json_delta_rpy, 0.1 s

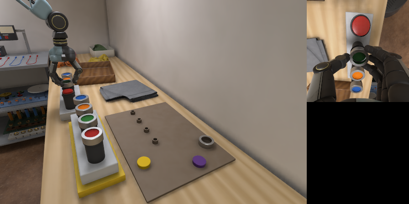R 663 -23 958, -2 3 -100, -52 85 4, 51, tips 0 -34 175, 30 26 177, 0 41 178, -30 27 177. Camera -123 -554 1279, 88 9 -46, 11 -99 2

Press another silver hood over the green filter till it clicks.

{"arm": {"position": {"x": -0.1, "y": 0.2, "z": -2.7}, "grip": 0.24}}
